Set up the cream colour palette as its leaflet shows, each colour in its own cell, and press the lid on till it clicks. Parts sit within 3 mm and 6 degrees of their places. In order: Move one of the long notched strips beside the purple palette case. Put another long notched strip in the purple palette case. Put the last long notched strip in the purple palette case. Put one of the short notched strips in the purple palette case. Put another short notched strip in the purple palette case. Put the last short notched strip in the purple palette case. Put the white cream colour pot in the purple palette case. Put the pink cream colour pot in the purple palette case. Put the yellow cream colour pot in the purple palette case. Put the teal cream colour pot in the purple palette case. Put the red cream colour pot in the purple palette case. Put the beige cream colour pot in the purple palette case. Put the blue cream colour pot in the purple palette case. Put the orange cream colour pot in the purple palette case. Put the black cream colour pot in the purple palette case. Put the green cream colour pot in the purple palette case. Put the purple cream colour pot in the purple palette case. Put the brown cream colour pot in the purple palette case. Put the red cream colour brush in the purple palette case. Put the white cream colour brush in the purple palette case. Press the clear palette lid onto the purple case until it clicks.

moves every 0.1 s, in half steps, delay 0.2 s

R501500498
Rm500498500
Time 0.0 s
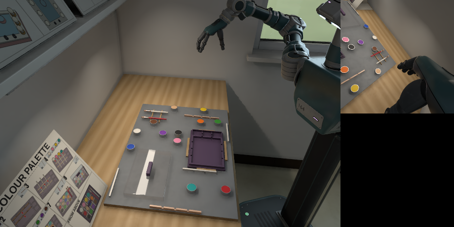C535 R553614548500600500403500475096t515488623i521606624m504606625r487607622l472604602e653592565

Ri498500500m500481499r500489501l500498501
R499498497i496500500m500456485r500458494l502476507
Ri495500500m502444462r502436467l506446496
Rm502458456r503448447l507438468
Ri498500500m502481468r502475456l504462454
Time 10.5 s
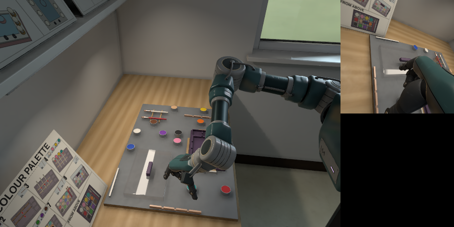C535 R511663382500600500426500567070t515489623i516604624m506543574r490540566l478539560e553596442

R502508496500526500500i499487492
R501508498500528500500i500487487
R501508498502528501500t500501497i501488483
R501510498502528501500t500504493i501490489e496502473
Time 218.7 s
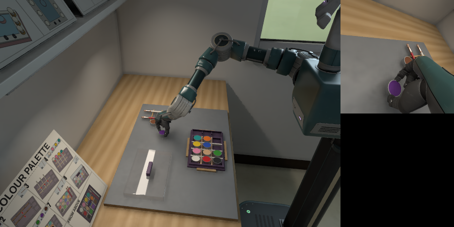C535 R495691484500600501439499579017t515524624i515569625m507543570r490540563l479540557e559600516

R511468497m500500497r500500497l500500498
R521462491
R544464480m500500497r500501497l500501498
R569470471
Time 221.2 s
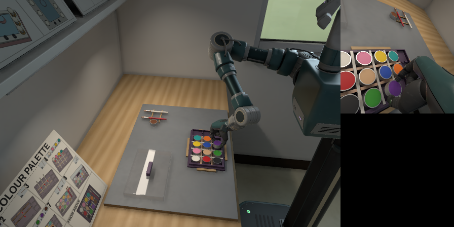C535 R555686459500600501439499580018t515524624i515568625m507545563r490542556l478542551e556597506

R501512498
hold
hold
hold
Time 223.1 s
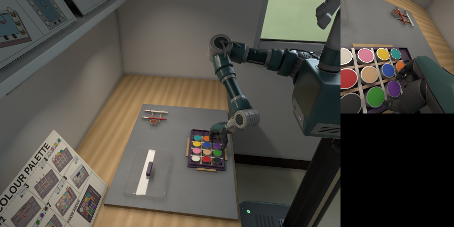C535 R555688459500600501439499580028t515517624i515576625m507544574r490541564l478540558e556598505

R503480499m500500501
R495470502500496500500i500501500
R481462510500490500500l501500501
R459460526500484500500t500499500
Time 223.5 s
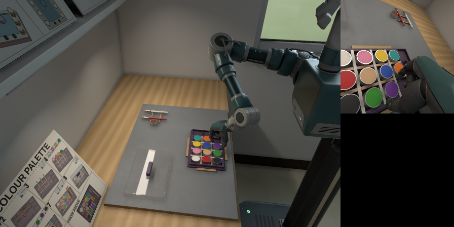C535 R554685459500600501439499579028t515517624i515576625m507544574r490540566l478540559e556595506

R435464543500478500500
R416472553500474500500e542456574
R409480556502472501500
R407484557501470503500
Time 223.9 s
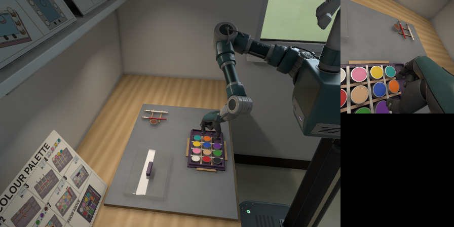C535 R542678467500600500428500569029t515517624i515577625m507544574r490541566l479540560e563586519

R407490557499472502500
R404492558499472502500e539518563
R404496558500472500500e534526556
R406500559502472501500e527524543
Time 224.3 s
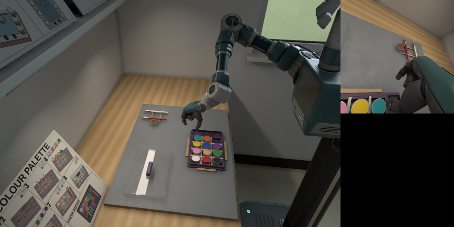C535 R522675480500600500415500553029t515517624i515577625m507544574r490541566l479540560e572585532

R404502558501474503500e520534535
R406508559499474502500e515536528
R406512559499472502500e504532513
R410518555501470503500
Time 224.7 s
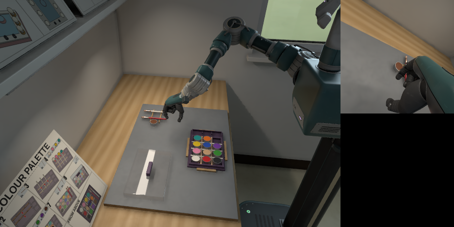C535 R502676493501600501407501536029t515517624i515577625m507544574r490541566l479540560e576591540

R419526548501472503500
R438530537500478500500
R462528521500484500500
R485520508
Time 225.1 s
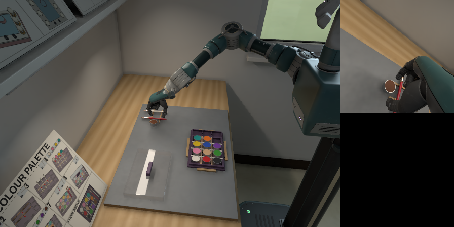C535 R486681504501600501401501517029t515517624i515577625m507544574r490541566l479540560e574596539

R498510499
hold
hold
R502500496
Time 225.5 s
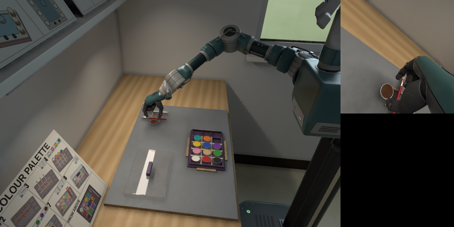C535 R483684506501600501401501513029t515517624i515577625m507544574r490541566l479540560e573598538

R502502496
R502510496
R504520497
R504528497
R501530498t500503500i500498500
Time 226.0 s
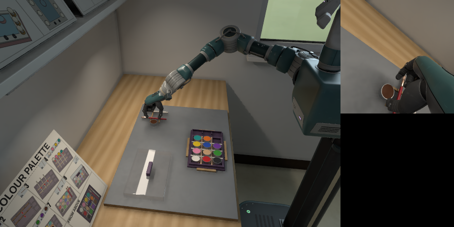C535 R483685505501600501401501513029t515517624i515577625m507544574r490541566l479540560e573599538

R501524498t500505500i500495500
R503518499
Rt500504500i500496500
Rt500504500i500496500e501514503
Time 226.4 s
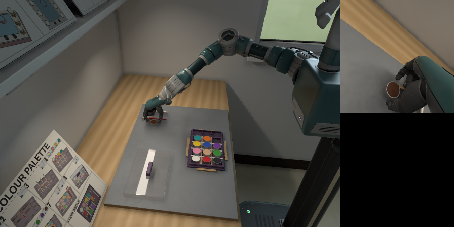C535 R483691505501600501401501513024t515520624i515574625m507544574r490541566l479540560e572602537

Ri500496500
Rt500504500i500496500
Rm500500499r500500499e503512504
Rt501510498i501490498m500500497r500500497l500500498
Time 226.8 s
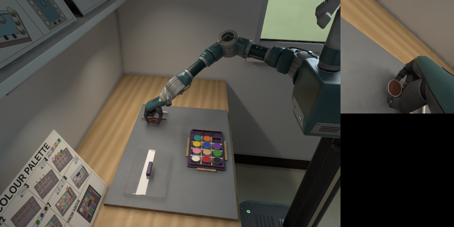C535 R484692506501600501401501513020t515522624i515571625m507544574r490541566l479540560e572604538

Rt501516496i502484496
Ri502484495m500500497r500500497l500500497
R502496496t501518495i502482495m500500497r500500497
R502488496m500500497r500500497l501500498
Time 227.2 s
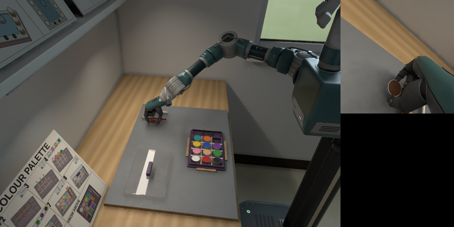C535 R484692506501600501401501513017t515524624i515569625m507544572r490540564l479540558e573605538

R502476496m500500497r500500497l501501498
R504462497m500500497r500500497l501501498
R509450496500502500500
R530446486500510500500m500500497r500501497l500500498
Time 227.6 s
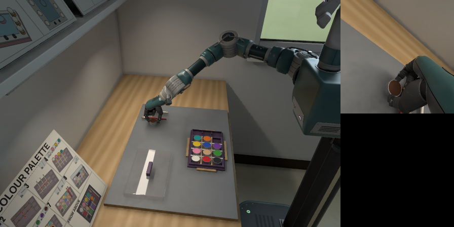C535 R484689505501600501401501513017t515524624i514569625m507544568r490540561l479540555e573603539

R553450476500518500500
R573458464500524500500m500500497l500500498
R586466457500526500500e515474510
R595476453500528500500m500501498r499501499l500501499e511478506
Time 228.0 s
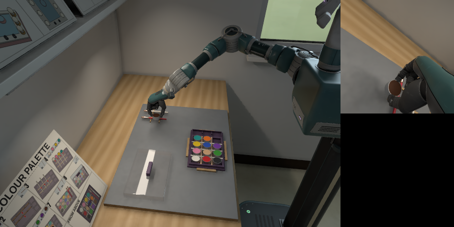C535 R491679502500600501402500522017t515524624i514569625m507544565r491541558l479540553e578597543

R597484454501528498500e507482504
R597490454501526498500
R598494452501526498500r500501499l500501499
R599498453501528498500
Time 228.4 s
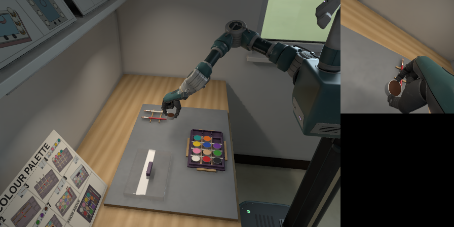C535 R510674493500600501409499541018t515524624i514569625m507545563r490542557l478541552e579593544

R599504453501528498500
R598508452499526497500
R598512452499526497500e465508464
R597518454501528498500
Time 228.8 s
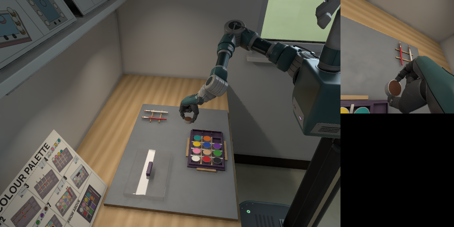C535 R530673483499600501418499557018t515524624i514569625m507545563r490543556l478542551e575594540

R594524454501530498500
R583532458501528498500
R570538465501524498500e460536443
R546536477501516498500e470516453
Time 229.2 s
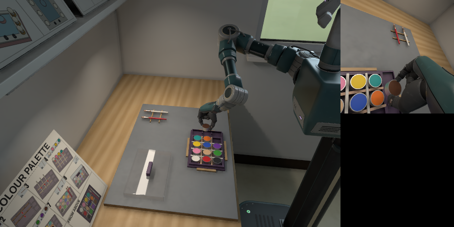C535 R549677474499600501431499573018t515524624i514569625m507545563r490543556l478542551e566599529

R524528488501510498500e483504473
R509516496e493500487
hold
hold
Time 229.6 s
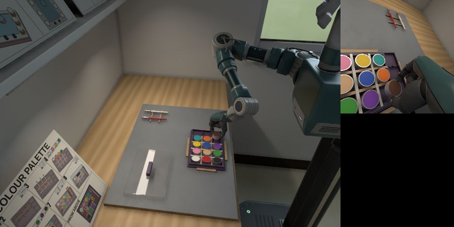C535 R556684470500600501439499579018t515524624i514569625m507545563r490543556l478542551e562602522

hold
R502506496
R503512495
R503516495
R502516496
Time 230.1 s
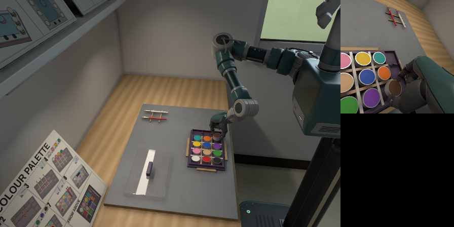C535 R557685470500600502439499579018t515524624i514569625m507545563r490543556l478542551e561603521

R501514498
R501510498
R502506496
hold
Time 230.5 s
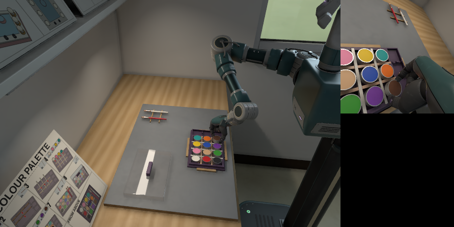C535 R557688469500600502439499579018t515524624i514569625m507545563r490543556l478542551e561605520

R503500499
hold
hold
Rt500513497i502486497
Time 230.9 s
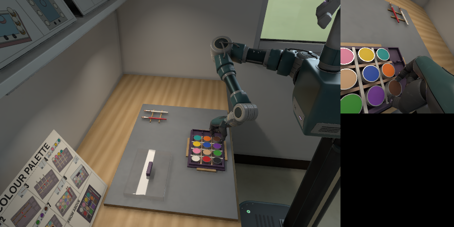C535 R557689469500600501439499579018t515525624i514569625m507545563r490543556l478542551e561605520

Rt500504499i501495499
Rt500499500i500501500
Rt500499500i500501500
Rt500498500i500502500
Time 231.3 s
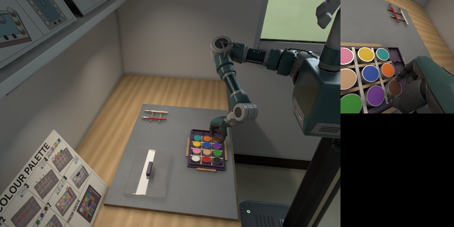C535 R557689469500600501439499579019t515524624i514570625m507545563r490543556l478542551e561605520

Rt500498500i500502500
Rt500495500i500505500m500500502r500499502l500499501
Rt500495500i500506500m500499506r500497503l500500503
Rt501495500i501507500m500498507r500498506l500499504
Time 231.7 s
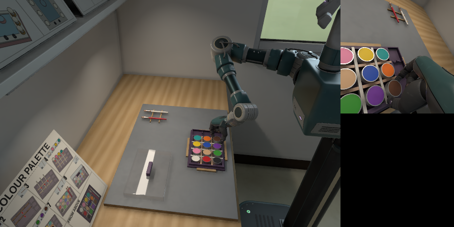C535 R557689470500600501439499579022t515522624i514571625m507545563r490543556l478542551e561605520

Rm500499507r500499504l501498506
Rt501500500m499500506r500500503
R501498498t500501500r500500502l500499502
Rt500505500i500497500r500500504l500499502
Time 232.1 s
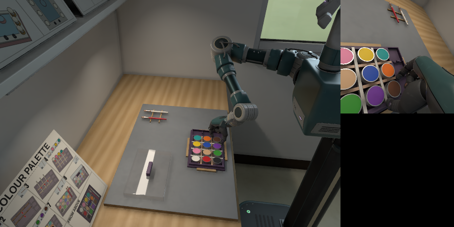C535 R557689470500600502439499579029t515517624i515577625m507543571r490540561l478540556e561605520

R501496498t500510499i500491499m500500499r500500501l501500500
R502494496t501516498i501485498m500500497r500501498l501501498
R502486496t500496500i500502500m500500501r500500502l500500501
R504478497r500500502
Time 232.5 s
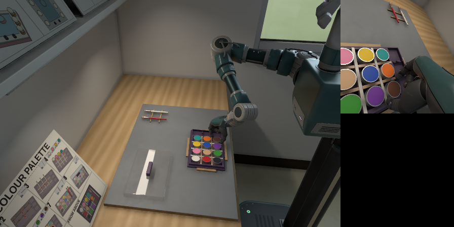C535 R557688470500600502439499579020t515523624i515572625m506543573r490540564l479539558e561604520

R503474499t499489501i499509501m500500502
R501474498t499496501i499503501m500500501r500500501
R501482498
Ri500499500
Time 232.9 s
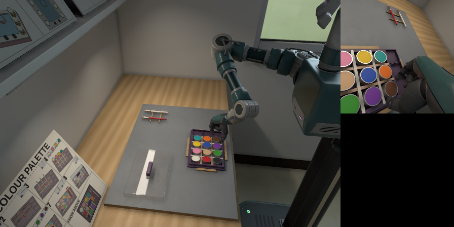C535 R557684469500600501439499579027t515518624i515576625m506543574r490540565l478539559e561601521

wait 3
Rt501497500i500505501
Rt500488501i499512501
Rt500478500i500523500
Rt500475498i500523498
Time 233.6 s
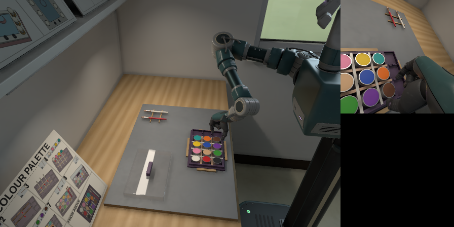C535 R557682469500600501439499579030t515516625i515579626m506543574r490540566l478539559e562601521

Ri501514498
Rt500490498i500507498
Ri500503499
hold
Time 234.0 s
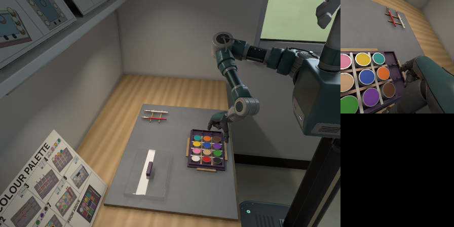C535 R557682469500600501439499579067t515491624i515603625m506543574r490540566l478539559e562601521

R501498498t500506501i500499500
R498492499t500511501i500493501
R494484503500502500500t500512501i500489501
R478476511500508500500t500511499i500485497
R461470523499516502500t500511493i500486492
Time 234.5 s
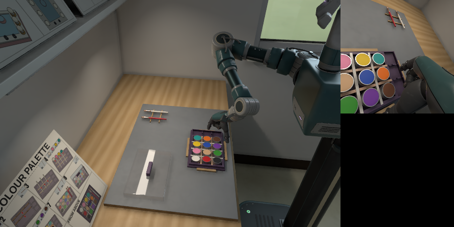C535 R556681470500600501439499579061t515496624i515600625m506543574r490540566l478539559e562600522

R441472535500522500500t501513485i501487485
R428476543500524500500t501511484i501489486
R419482548500524500500t501509489i501490491
R416488548501524503500t501511495i501490497
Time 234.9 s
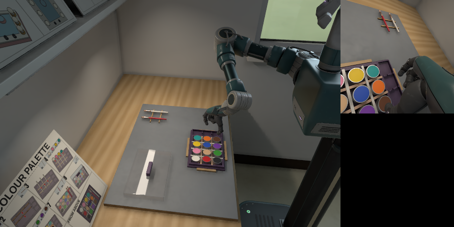C535 R547676476501600501449499586035t516512615i516580614m506543574r490540566l478539559e566596528

R416492548501524503500t501510498i501490499
R418496549502524501500t501511499i501495500
R418498549500524500500i501495500
R416500548499524502500t499496499i500498499
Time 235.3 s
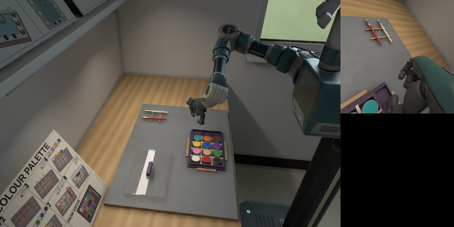C535 R529674487500600501465499594017t517524607i517568608m506543574r490540566l478539559e569595532

R416504548501522503500t500494500i500499500
R416508548501522503500t500499500i500498500
R418512549502524501500
R418514549501524503500t500504500
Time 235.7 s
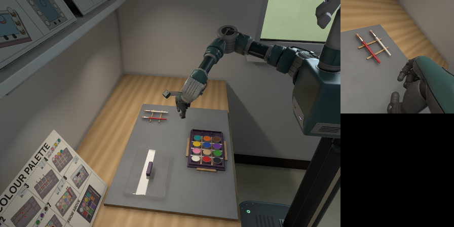C535 R512675498501600501482499598016t517523606i517566608m506543574r490540566l478539559e567598529

R419522548501524503500t500501499i500498499
R422528545501524503500t501504499i501495498m500500498r500500499l501500499
R433538537502524501500t500503500i500499500m500501500r500500501l501500500
R446544530502520501500t500503499i500498499m500501500r500500499
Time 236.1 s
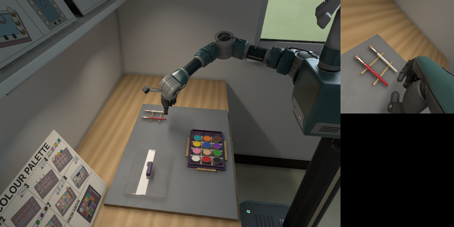C535 R494679509501600501499499600011t517527606i518564608m506543574r490540566l478539559e561604521

R467540519501514503500t500500501i499502501m500500501r500500501l500500501
R486530506m500500501
R498516499501502503500
Ri500501500
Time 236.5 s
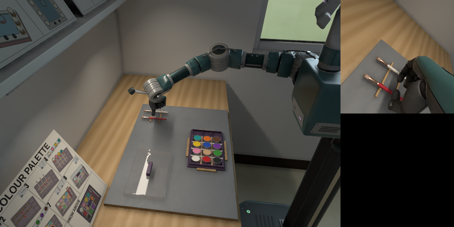C535 R484687515501600501512499599008t517530606i518563607m506544574r490540566l479539559e557612512

hold
hold
R504508500
R506518501
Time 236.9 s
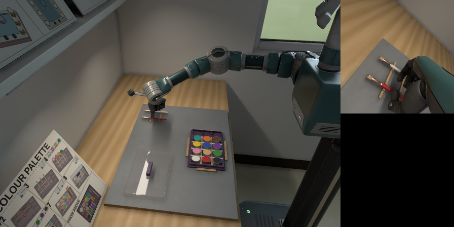C535 R484688515500600501513499599009t518530607i518564608m506544574r490540566l479539560e557613511

R507528499501500498500
R507530499t500503500i500497500
R505526498t500505500i500495500
R503516499
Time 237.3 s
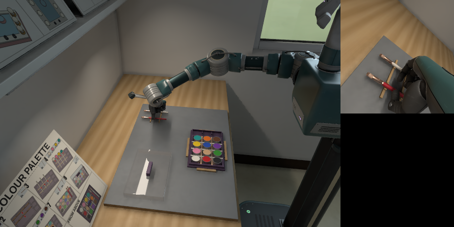C535 R485694515501600501512498599009t518530607i518564608m506544574r490540566l479539560e557616510

R502508496i501495500
Rt500499500i501495500
Rt500496500i501495500
R503498499i500495500
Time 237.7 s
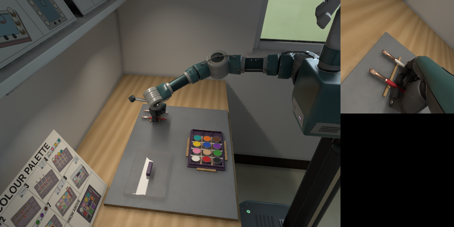C535 R485696515501600501512498599002t518534607i519558608m506544574r490540566l479539560e557617510

Ri500495500
Rt500502499i500499499r500500499
Rt501506498i501498498m500500497r500500497l500500498
Rt500505500i500498500m500500501r499500500l501500500
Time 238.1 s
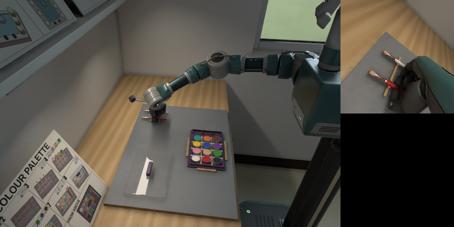C535 R485696515501600501512498599003t517531607i519553608m506544574r490540566l479539560e557617510

Rt500499500i500499500m500500501r500500501
Rt500501499i500496498m500500499r500501500l500500499
R504492497t500502498i501496497m500500497r500500497l500500497
R504484497t500504498i501496498
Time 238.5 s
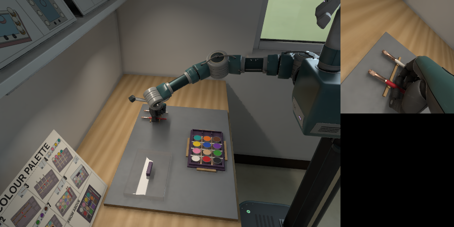C535 R485696515501600501512498599001t518532606i519553608m506543574r490540566l479539559e557617510

R503472499m500500497r500500497l501500497
R503466499t500503499m500500497r500500497
R501474498t500502499m500500497l501501498
Rm500500497r500500497l500501498
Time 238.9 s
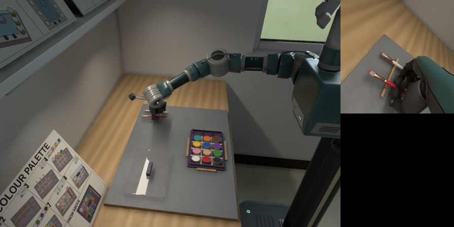C535 R485691515501600501512498599000t518535606i519553608m506544570r490540562l479539555e557614511

hold
R503500499i501495497m500500497r500501498l500501498
hold
hold
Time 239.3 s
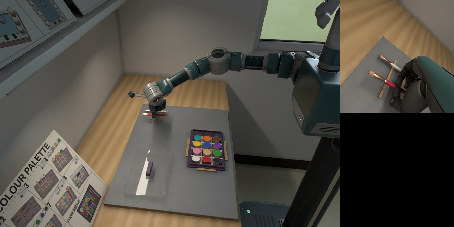C535 R485690515501600501512499599000t518535606i519553608m506544567r490540559l479540553e557614511

R504498500m500501499r499501499
hold
hold
hold
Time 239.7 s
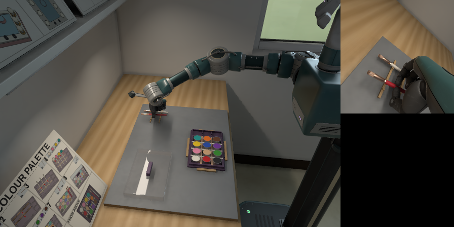C535 R485690515501600501513498599000t518535606i520553608m506544565r490541558l479541552e558614512

R507488495
R515478492
R534470482497500501500
R554470470495502502500
R575472460495504502500
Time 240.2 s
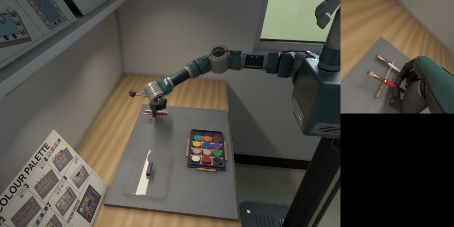C535 R487688514501600501512499599000t518535606i520553608m506545564r490542558l479541552e559610516

R586478452496504500500
R592484449494502499500
R592490449494502499500e521480533
R594494450494504499500
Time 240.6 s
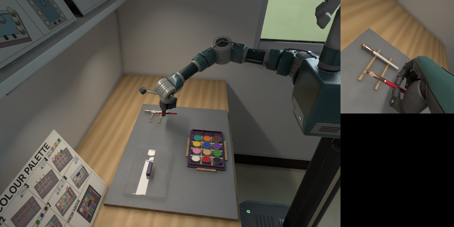C535 R502683506499600498514502599000t518535606i520553608m506545564r490542558l479541552e564605526

R595498448494504499500
R595500448494504499500
R592504449494504499500
R592510449494502499500
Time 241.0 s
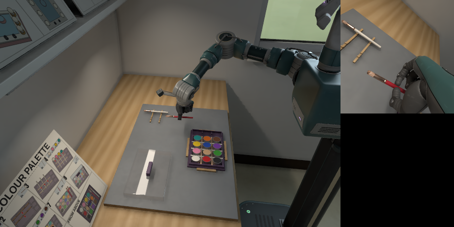C535 R521682496498600494516506598000t518535606i520553608m506545564r490542558l479541552e568603532

R591514451494502499500
R585520454493504501500
R571524460494504499500
R546524472496502500500
